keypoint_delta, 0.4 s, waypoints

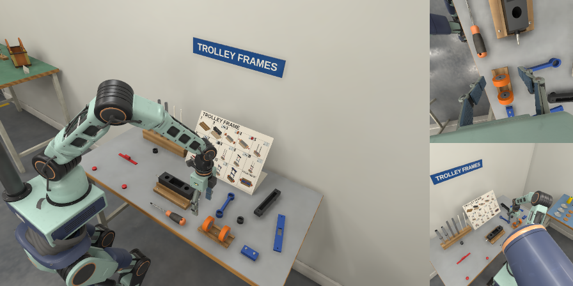R -3 851 725, 0 100 0, 52 0 85, 88. Base. Camera 974, 3 60 80, 100 -6 0

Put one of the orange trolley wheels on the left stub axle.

R595522420498501502504500498
